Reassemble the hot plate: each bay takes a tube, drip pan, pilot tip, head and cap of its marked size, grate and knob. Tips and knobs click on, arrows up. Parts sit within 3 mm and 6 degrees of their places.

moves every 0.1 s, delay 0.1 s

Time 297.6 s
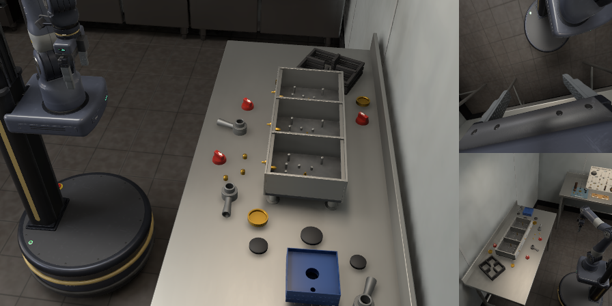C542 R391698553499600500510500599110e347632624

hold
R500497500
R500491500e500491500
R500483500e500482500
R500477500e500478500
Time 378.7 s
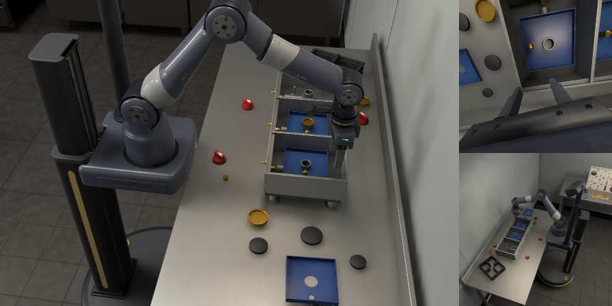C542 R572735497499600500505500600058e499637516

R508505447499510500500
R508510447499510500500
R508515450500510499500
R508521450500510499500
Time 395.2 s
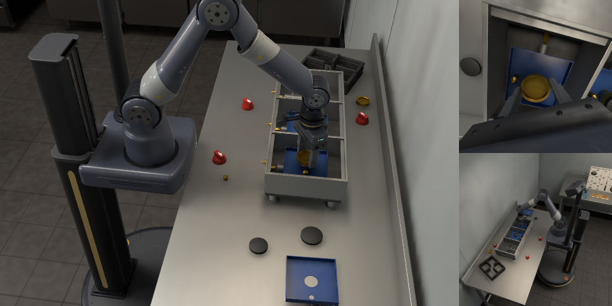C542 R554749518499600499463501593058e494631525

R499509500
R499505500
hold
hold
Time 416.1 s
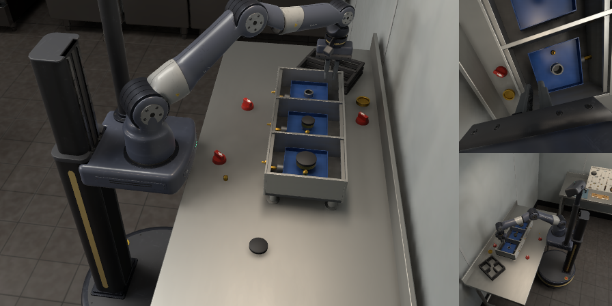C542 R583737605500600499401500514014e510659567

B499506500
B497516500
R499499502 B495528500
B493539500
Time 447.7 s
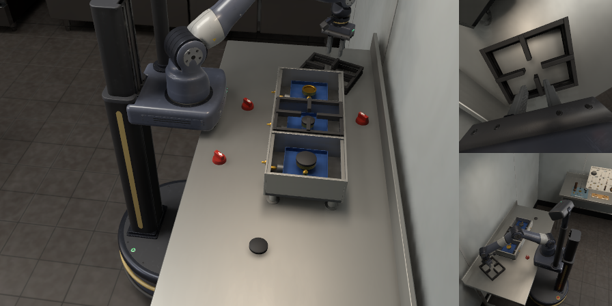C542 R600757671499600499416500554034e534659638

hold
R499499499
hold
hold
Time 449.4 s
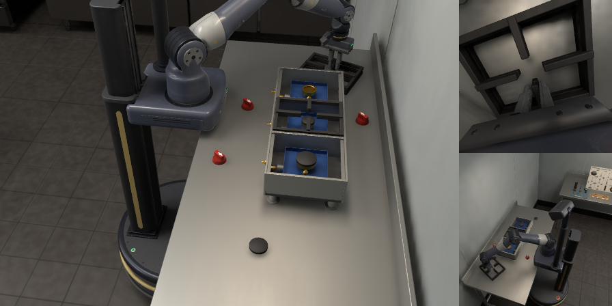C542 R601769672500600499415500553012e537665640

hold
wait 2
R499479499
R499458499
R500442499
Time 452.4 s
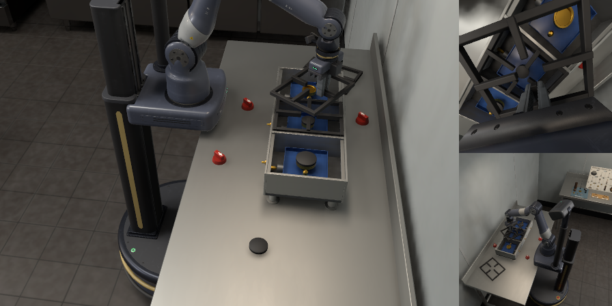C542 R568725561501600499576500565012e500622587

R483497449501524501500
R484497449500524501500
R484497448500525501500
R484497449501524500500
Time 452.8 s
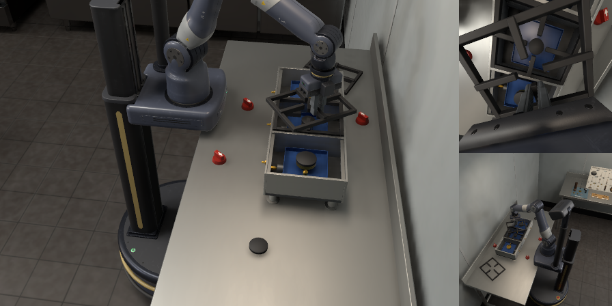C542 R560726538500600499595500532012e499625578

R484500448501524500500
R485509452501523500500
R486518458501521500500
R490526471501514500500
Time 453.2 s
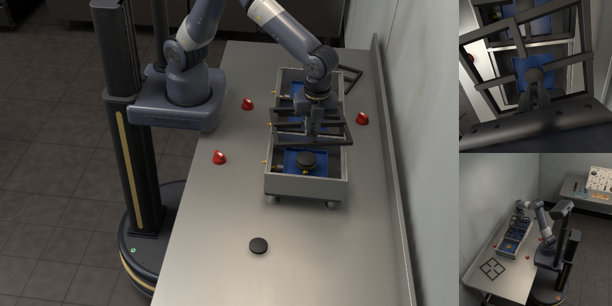C542 R553729516500600499600500495012e501630566

R495528485501507500500
R499517495
R499504500501500500500
hold
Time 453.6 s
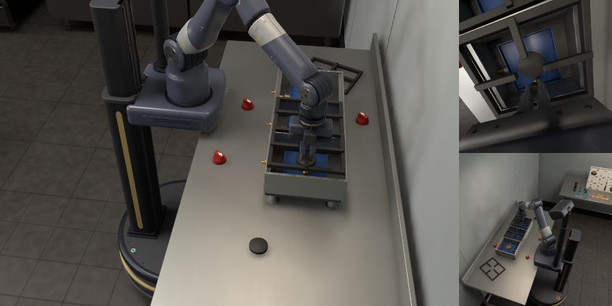C542 R551740509499600499599501485012e503634561

hold
hold
hold
R500496502
R500495503502500500500
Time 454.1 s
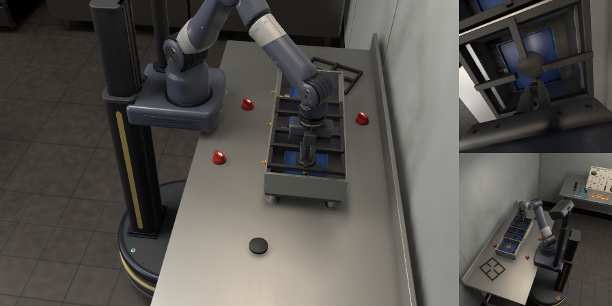C542 R551740509499600499599501485012e503634561

hold
R499496501
R499497501501500499500
hold
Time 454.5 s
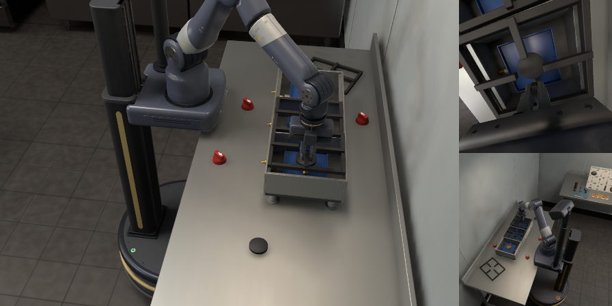C542 R552740510499600500599501485012e503634561

R499499501
R499504501
R499508501
R499509501502499500500
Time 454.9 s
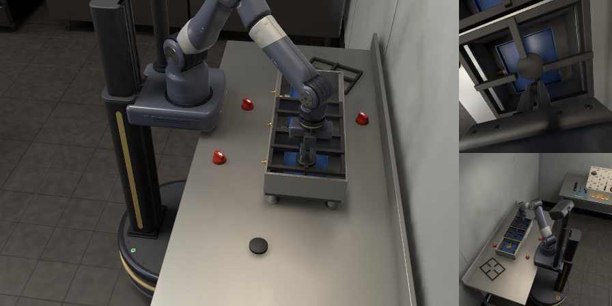C542 R552743510500600500599500485012e504635560

R499506501
hold
hold
R499502501500500500512
hold
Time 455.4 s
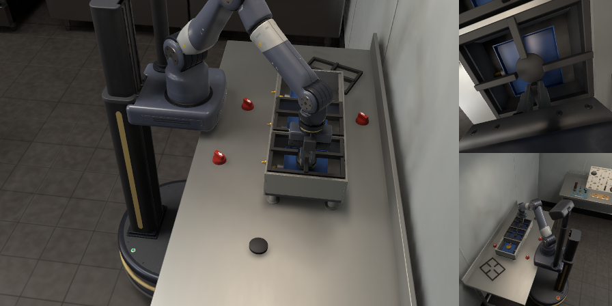C542 R552745510500600501599501486012e505636559

hold
hold
hold
hold
R498482499
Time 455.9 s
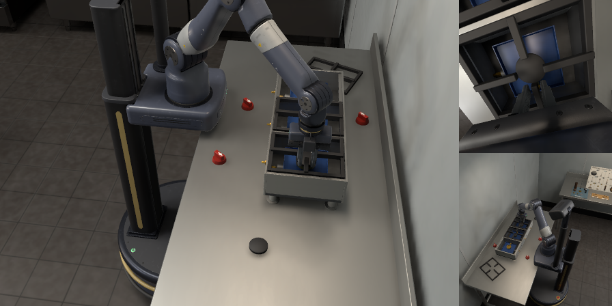C542 R552745510500600501599501486024e505636559

R496467495500501500500
R486473482499503500500
R476489469500505500540
R472499461500506500540
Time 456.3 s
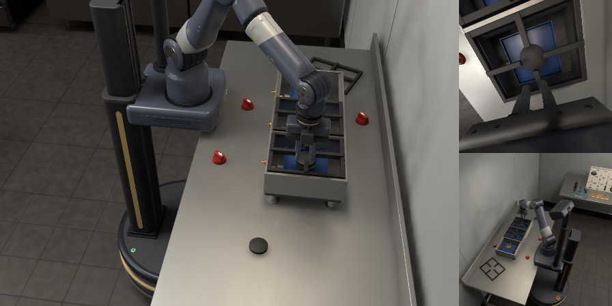C542 R546736502500600500598500481026e500634559

R471505459500506500540
R471509460500506500533
R472511461499506500500
R473514462499506500500
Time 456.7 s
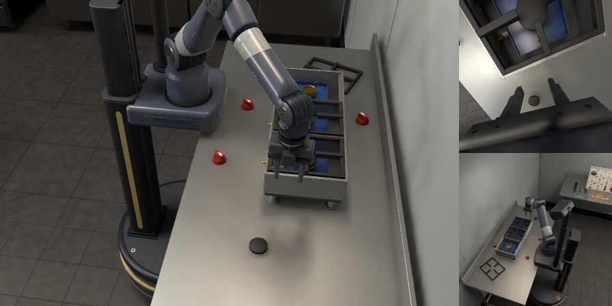C542 R533739484500600501596500472062e496639548

R473519463499505500500
R474524465499505500500
R476528468500505500500
R479533471500505500500
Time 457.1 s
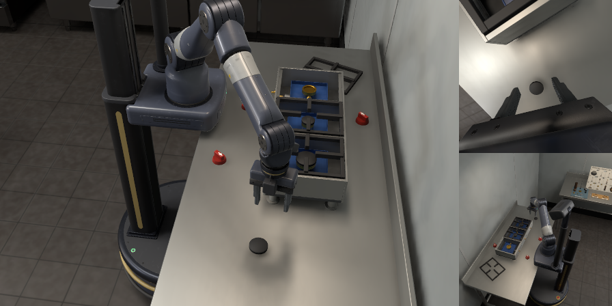C542 R523748470500600500594500466068e494646539

R481536474499504500500
R486535481499503501500
R492530489
R497518496
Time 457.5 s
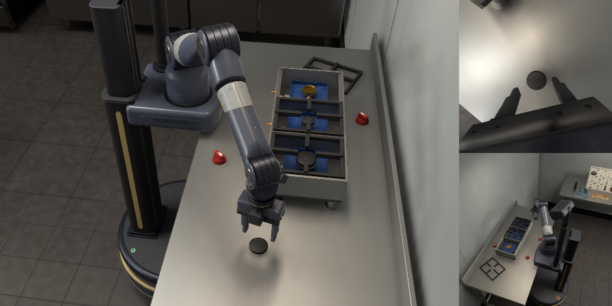C542 R516763460499600501592501461068e492659529

R499505500
hold
hold
R500505501
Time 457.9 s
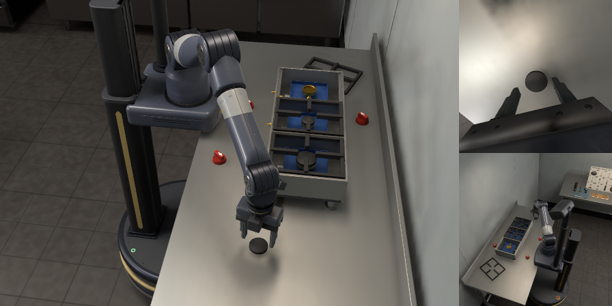C542 R516766460499600500592501461068e492662527

R500512501
R500514501
R501512501
R500507501
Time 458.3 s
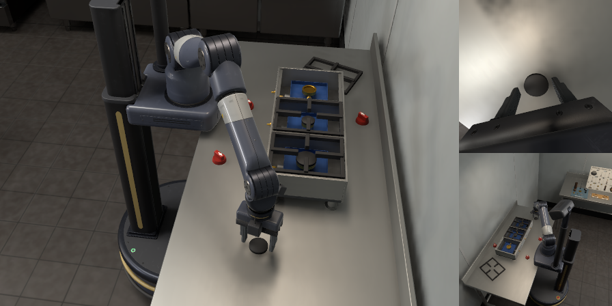C542 R516772460499600500592501461068e493665525

hold
hold
R500499501500500499460
R500499501500500499460
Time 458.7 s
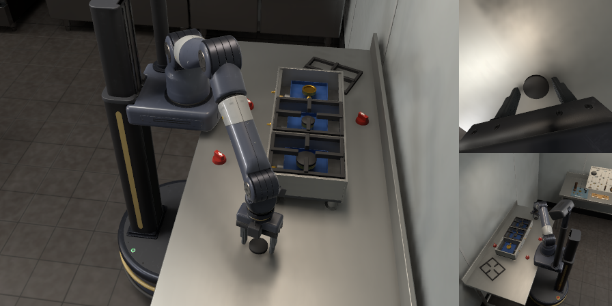C542 R516773460499600500592501461067e493666525

R500499501499500500460
R500499501499500500460
R500500501500500500490
R499500500500500500490
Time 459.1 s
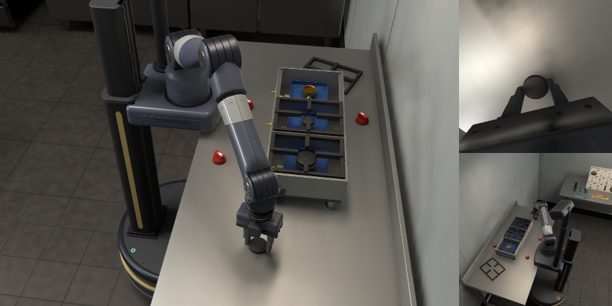C542 R516773460500600500592500461050e493665525

R499500500500500500490
hold
hold
R500499501
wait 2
R501481505500499500500
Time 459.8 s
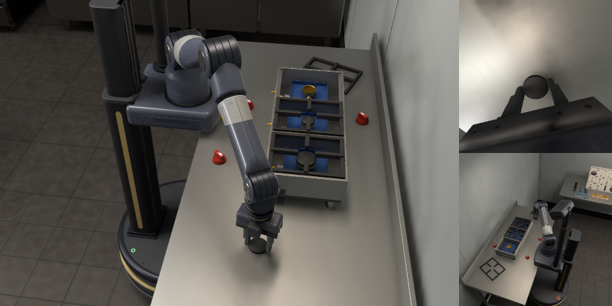C542 R516773460500600500592500461050e493665525

R503464510500498500500
R507457521500495500500
R510461532500492500500
R512463537500491500500
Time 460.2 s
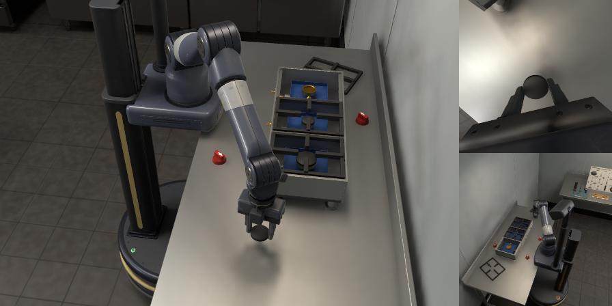C542 R518759466500600500594500466050e492652534

R512462539500491500500
R512464538500491500500
R512466538500490500500
R513468541501489500500
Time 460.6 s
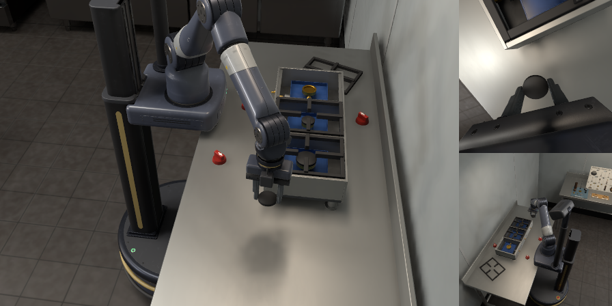C542 R523745480500600499597500478050e492640545

R514472543501489500500
R515478544500489500500
R516482547500489500500
R516488548501488500500
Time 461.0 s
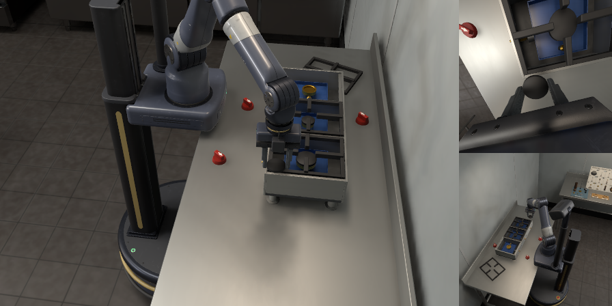C542 R530732501500600499600500497050e491627564

R516493550501487500500
R516497549500488500500
R516498549500488500500
R517499551501487500500
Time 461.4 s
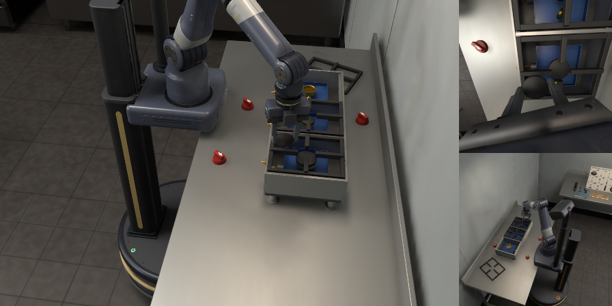C542 R537729520500600499599501513050e491623573

R516499549501488500500
R516499550501488499500
R516499549501488499500
R517500550500487500500
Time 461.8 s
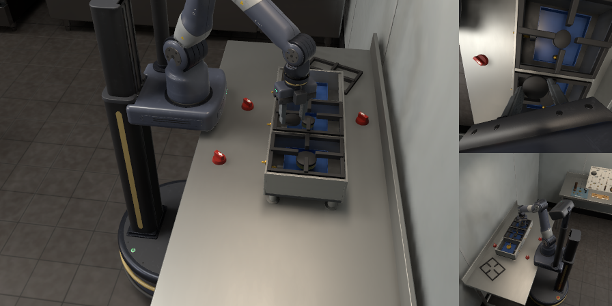C542 R545729545500600500594500534050e490619585

R517501550500487500500
R517502550501487500500
R516503548501488500500
R516506549501488500500
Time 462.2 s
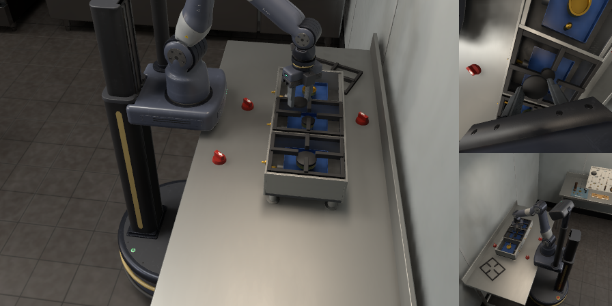C542 R553730567500600499585501552050e492619593

R516507548501488499500
R517509549500488499500
R516510548500488500500
R516511547501488500500
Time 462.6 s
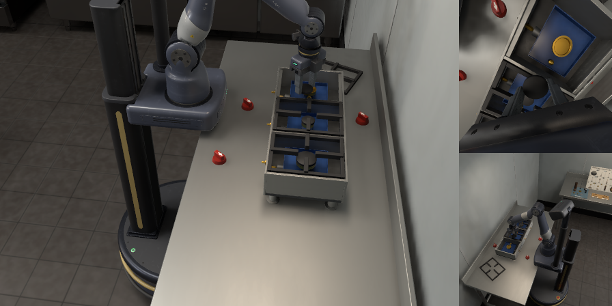C542 R561734589500600499574501567050e498620599

R516513545501488500500
R512520534501491500500
R507524521501495500500
R504516509500498499500
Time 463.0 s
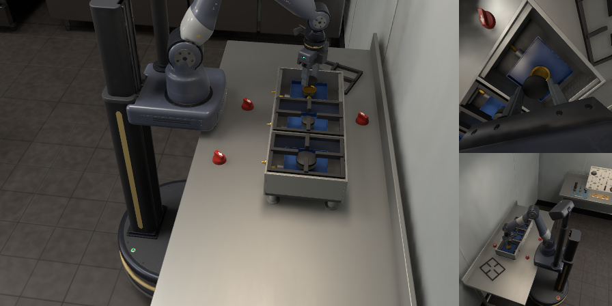C542 R567742606500600500563501578050e507625605

R501505501500499499500
hold
hold
hold
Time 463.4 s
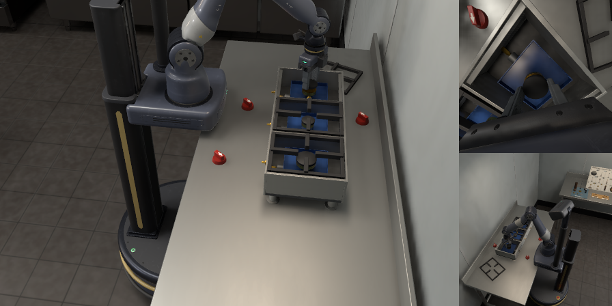C542 R567745608500600500562500579050e508625605

hold
R500499499
R500499498
hold
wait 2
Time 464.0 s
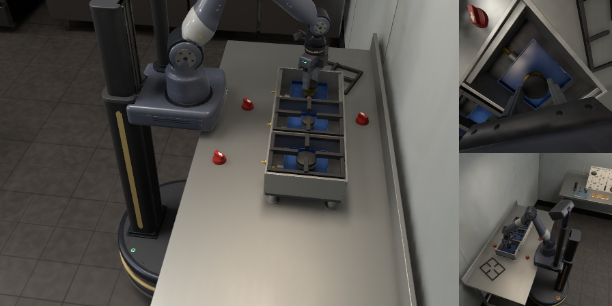C542 R568745607500600500562500579050e508625605

R499503500
R498507500
R498509499
R499508499
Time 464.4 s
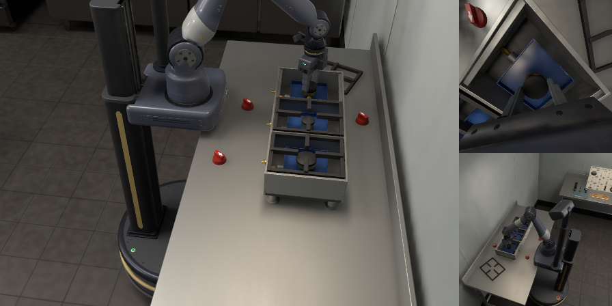C542 R567747607500600500562500579050e510626605

hold
R499501500
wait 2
R499501500500500500510
hold
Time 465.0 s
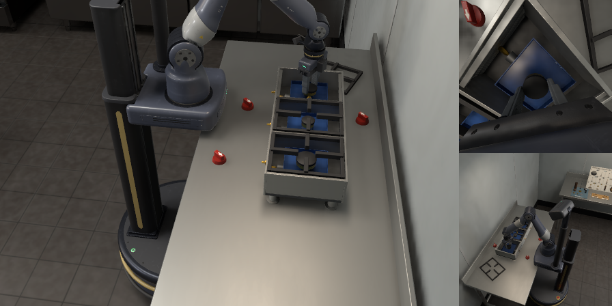C542 R567749607500600500562500579050e511627605

hold
hold
R499499499
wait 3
R497481503
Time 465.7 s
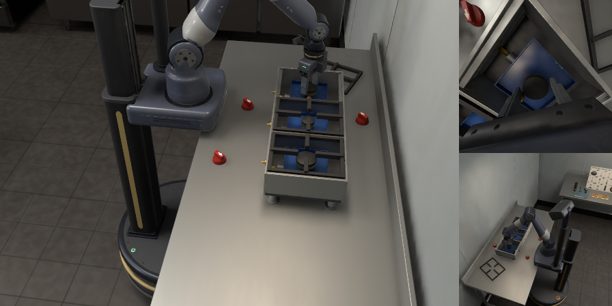C542 R567749607500600500562500579060e511627605

R495466509
R494472525500498500500
R497487541500497500474
R508495547500497500500
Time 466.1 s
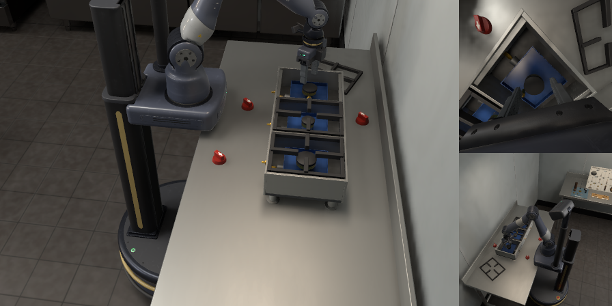C542 R566739613500600500561500579060e504623607

R519498545500497500500
R526503542500497501500
R531507541501497500500
R533512537501498500500
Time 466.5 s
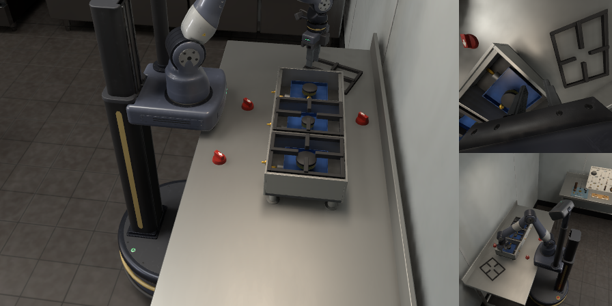C542 R575739635500600499557501582034e512629618

R534517534500498500500
R535523530
R534527527501499499500
R533529524501498499500
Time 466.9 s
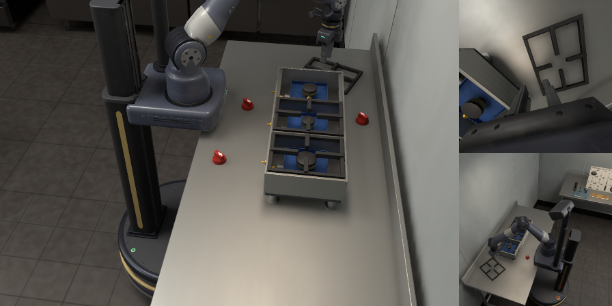C542 R591748650499600499555501584034e526644627

R532531522
R525532516
R515529509
R506517503
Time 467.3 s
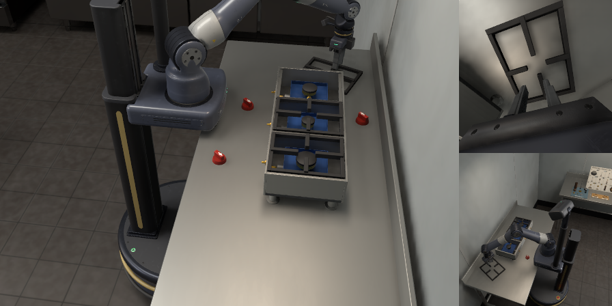C542 R603762659500600499553501585034e537660633

R501505500
hold
hold
hold
R499507499
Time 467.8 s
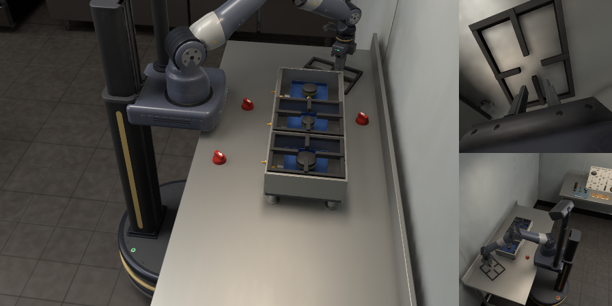C542 R604765660500600499553501585034e537661633

R499516499500499500500
R499520500
R499517500
R498510499
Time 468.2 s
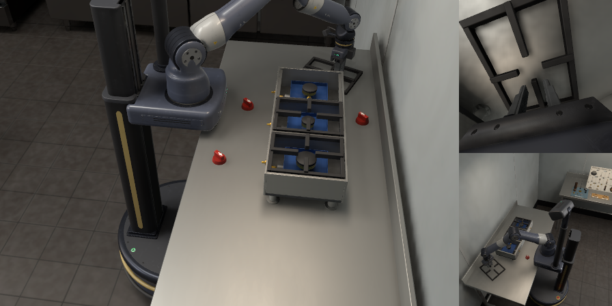C542 R604771660500600499553501585034e539664634

hold
hold
R499499500500500500466
hold
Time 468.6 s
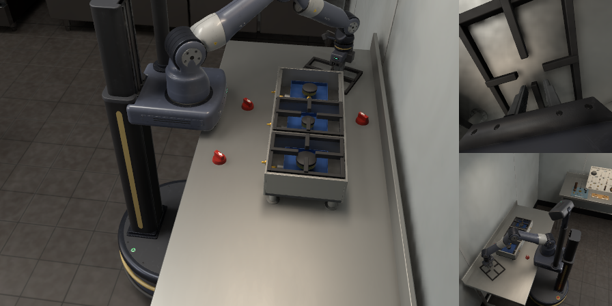C542 R604773660500600499553501585034e540666634

hold
hold
hold
R499499499
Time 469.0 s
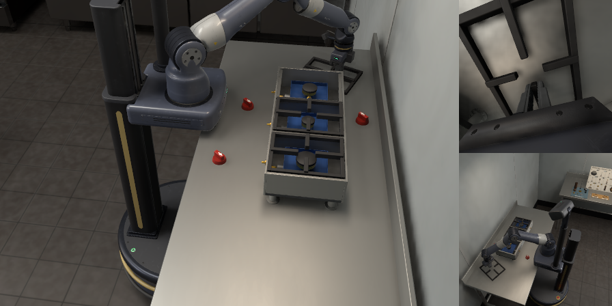C542 R604773660500600499553501585012e540666634

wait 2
R499481499
R499462499
R499447500
R498442498501500500500
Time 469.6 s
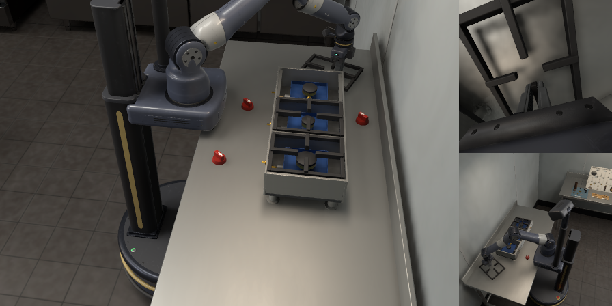C542 R604764660501600498552501585012e536658633

R497442494501499500500
R493447487501497500500
R487456477500495501500
R483464468500494501500
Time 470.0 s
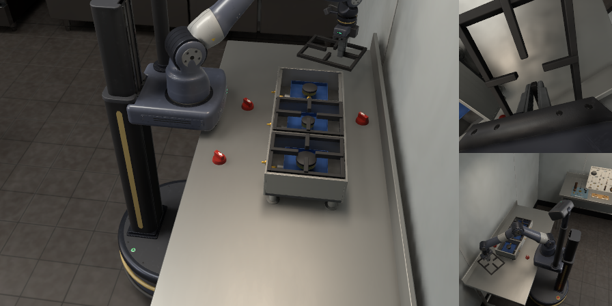C542 R602742656501600499550500587012e528645628

R479475460501492501500
R477485456501491501500
R477492456500491501500
R476494455500491501500
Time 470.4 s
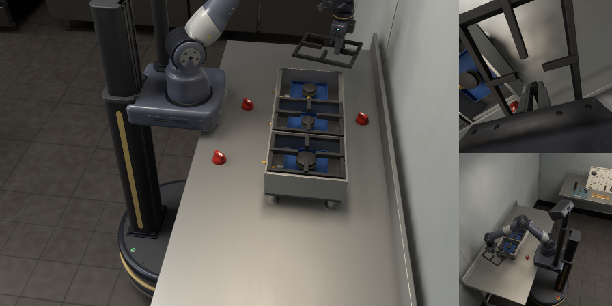C542 R594734641501600499539500592012e521636620

R475495454500491502500
R475495454500491502500
R476496455500491502500
R478498457500491501500
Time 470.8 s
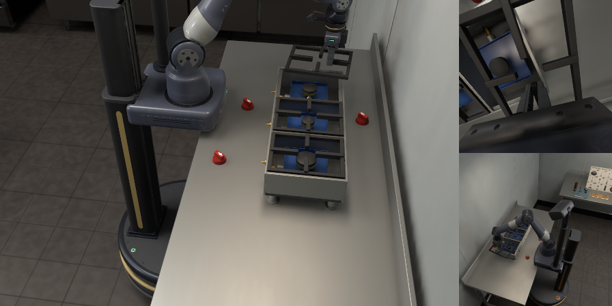C542 R583734618501600499523501597012e511627608

R483507467500494501500
R488516479500496502500
R493512490
hold
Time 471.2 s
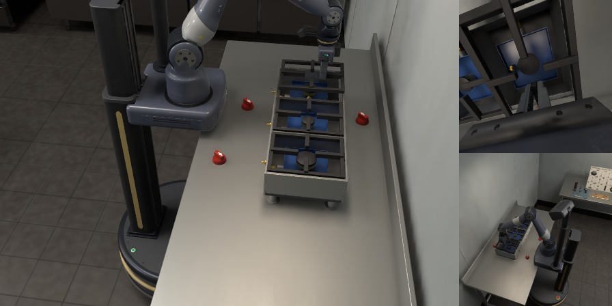C542 R576739606501600499514501599012e510627604

hold
hold
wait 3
R498497500
hold
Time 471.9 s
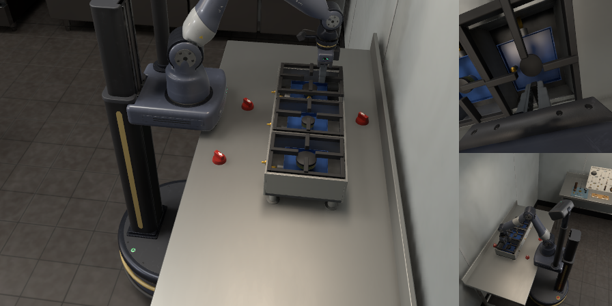C542 R576739606501600499514501599012e510627604

R498496500501500502500
hold
R498496499500500501500
R498500499
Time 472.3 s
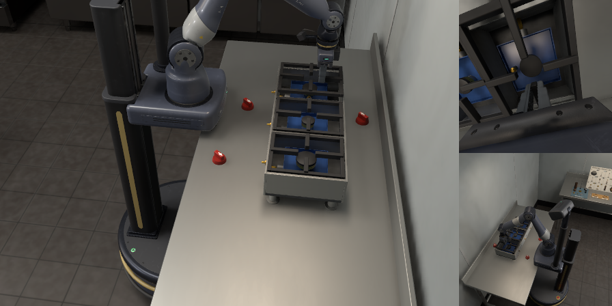C542 R576739606500600499514501599012e511627604

R498505500501500501500
R498508500
R499509499
R498506499
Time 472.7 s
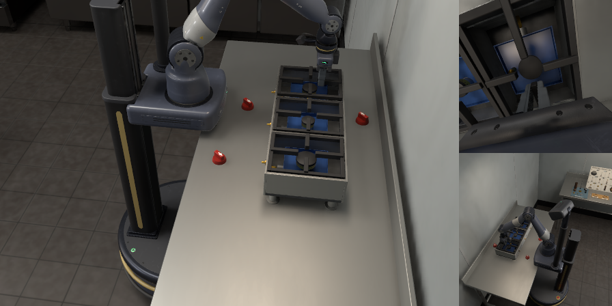C542 R576744606500600500514500599012e513628604

hold
hold
R498502500500500500512
hold
hold
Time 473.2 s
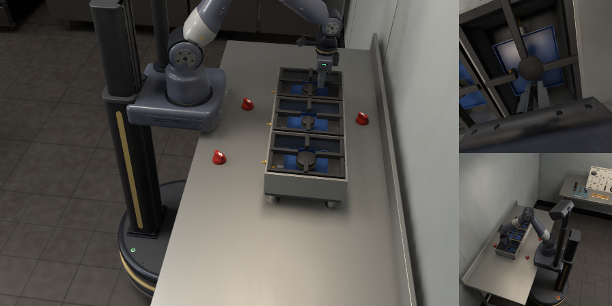C542 R576745606499600499514501599015e514629604

hold
hold
hold
R502481499500502500500
R507465497500505500500
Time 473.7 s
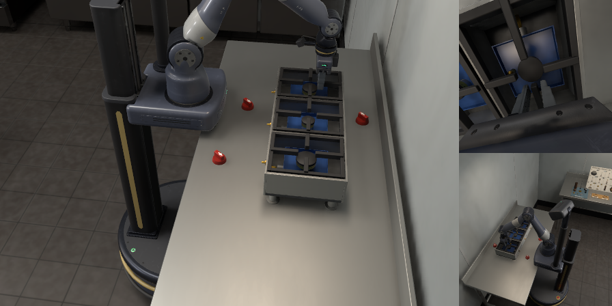C542 R576742606499600499515501599024e512628604

R522472492500515499500
R539488487500526500506
R547503484500530500500
R548512484500531500500
